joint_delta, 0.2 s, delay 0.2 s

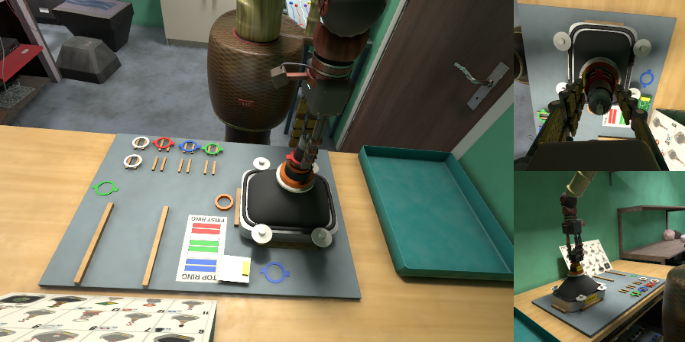R joints -17 20 25 84 0 51 -88, 619 178 1012, -1 0 -100, 97 25 -1, 50. Torso joints 253. Base. Camera 1040 96 1400, -66 -1 -75, -13 99 10

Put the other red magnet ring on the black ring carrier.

R502474475494500557498500
